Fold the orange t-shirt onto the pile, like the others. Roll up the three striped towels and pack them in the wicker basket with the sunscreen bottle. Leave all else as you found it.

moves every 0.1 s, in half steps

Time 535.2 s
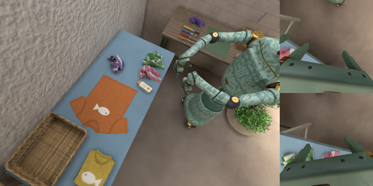C564 R614762430500600500507500400110e671682469 L619751377500600500506500400110e670685328

R502498500 L502498500
R512474506500500502500 L510478492500500502500
R526434516500502506500 L522444480500502506500
R538408524500504510500 L530422472500504510500
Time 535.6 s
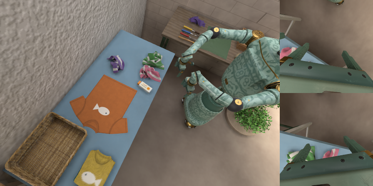C564 R618753433496600500506500400110e671677476 L621743375497600500505500400110e670682323

R544404526500504510500 L532418470500504510500
R542404524500504508500 L532418470500502508500
R538404524500502508500 L532420470500502508500
R540404524500502508500 L532420468500502508500
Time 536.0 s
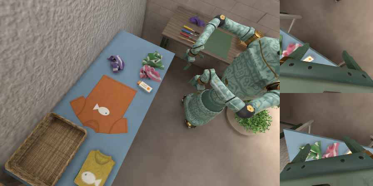C564 R625735438489599500504500400110e676662492 L628728369489599500503501400110e674672309

R542404524500504508500 L532418470498502508500
R540404526500504508500 L532418470498504508500
R538404526500504508500 L532418470500504508500
R540404524500504506500 L530418470500502508500
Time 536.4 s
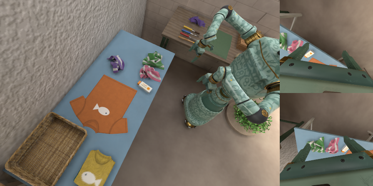C564 R635711444481598500501500400110e684649503 L635708361481598500501501400110e679661299

R540404524500502508500 L530418470500502508500
R540404524500502508500 L532418470498504508500
R540404524500504508500 L532418470498504508500
R530428518 L524440478500502506500
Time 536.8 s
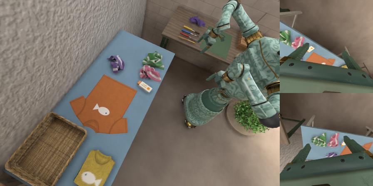C564 R643691449474597500499499400110e695639511 L642690355474597501498500400110e686651292

R514468508 L512472490
R500494502500500500500
hold
hold
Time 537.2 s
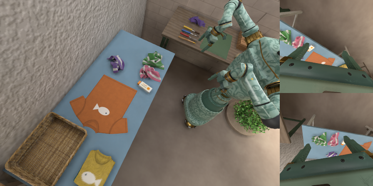C564 R644689450474597500499499400110e696638512 L642689355474597501498500400110e688649291

hold
B501502499
L500500500 B503504498
R500500498 B505506498
